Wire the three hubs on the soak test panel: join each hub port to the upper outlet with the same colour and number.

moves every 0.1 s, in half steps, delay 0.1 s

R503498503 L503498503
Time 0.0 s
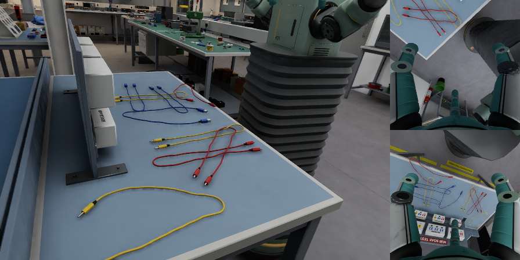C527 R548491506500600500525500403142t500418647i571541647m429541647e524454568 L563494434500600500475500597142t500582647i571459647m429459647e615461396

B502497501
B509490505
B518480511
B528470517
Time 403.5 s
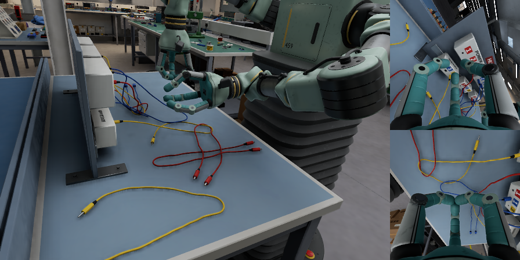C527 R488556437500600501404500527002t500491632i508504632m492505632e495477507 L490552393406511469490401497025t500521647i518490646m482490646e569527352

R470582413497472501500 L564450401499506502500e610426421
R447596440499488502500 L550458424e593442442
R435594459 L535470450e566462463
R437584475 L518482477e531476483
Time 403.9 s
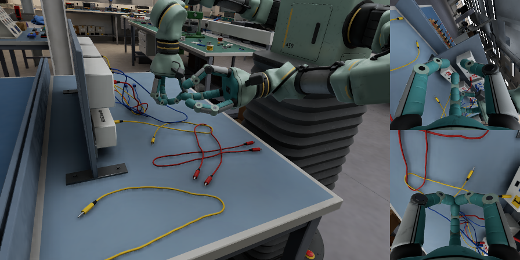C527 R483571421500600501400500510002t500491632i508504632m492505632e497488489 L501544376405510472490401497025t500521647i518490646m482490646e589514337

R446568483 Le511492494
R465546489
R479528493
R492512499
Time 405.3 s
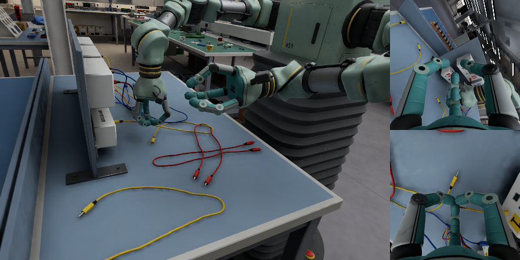C527 R472584417500600500401499510002t500491632i508504632m492505632e499502479 L502543374405510472490401497025t500521647i518490646m482490646e592512335

hold
Rt500497500i502502500m497501500 L501496503
Rt500489500i510506500m490506500
Rt500489500
hold
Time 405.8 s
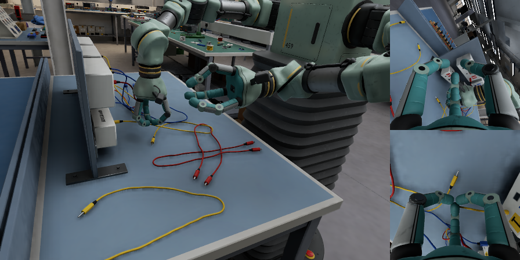C527 R472584418500600500401500510009t500487632i511506632m489506632e499502480 L502543374405510472490401497025t500521647i518490646m482490646e592512335

hold
hold
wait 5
R503504499500496500500
R506510492500494500500
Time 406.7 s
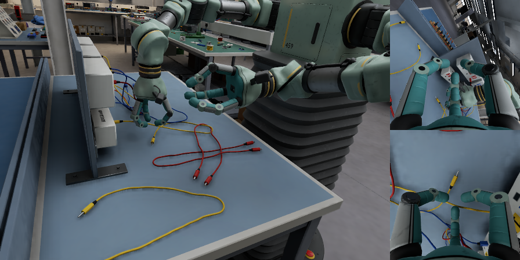C527 R472584418500600500400499510025t500479632i518510632m482511632e499502480 L502543374405510472490401497025t500521647i518490646m482490646e592512335

R509528478500486500500
R510542467498482499500
R509548469498482499500
R507542479
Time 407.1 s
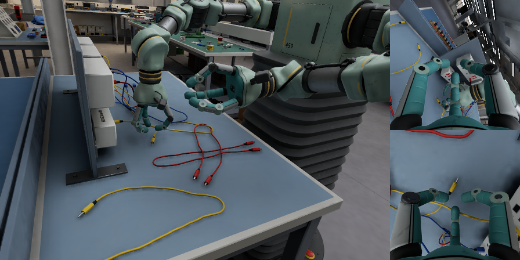C527 R473588414500600500400500503025t500479632i518510632m482511632e501506475 L502543374405510472490401497025t500521647i518490646m482490646e592512335

R505530493
R504520502
R502514505m499500500
R503508503
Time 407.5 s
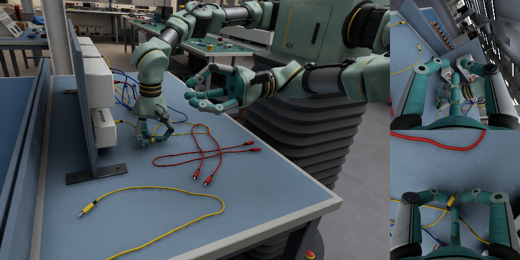C527 R474595411500600500400500498026t500479632i518510632m482511632e504512471 L502543374405510472490401497025t500521647i518490646m482490646e592512335

hold
Rm499498500
R503500503500500500500
Rm500498500
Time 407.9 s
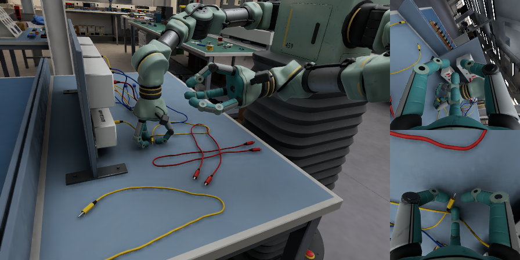C527 R474596411500600500400500498026t500479632i518510632m482512632e504513471 L502543374405510472490401497025t500521647i518490646m482490646e592512335

Rm500498501
Rt500502500i498499500m501497500
Rt500505500i496498500m504497500
R505500504m504497500
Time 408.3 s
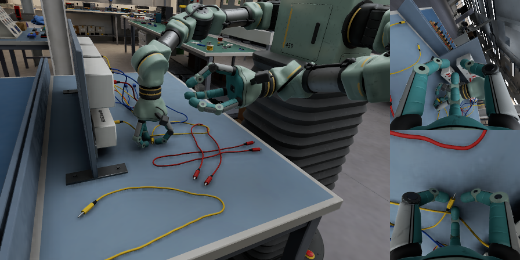C527 R474596411500600500400500498024t500480632i517510632m482511633e504513470 L502543374405510472490401497025t500521647i518490646m482490646e592512335

Rt500504500i496498500m504497500
Rt500504500i496498500m504496500
Rt500504500i496498500m504496500
Rt500501500i496498500m504496500
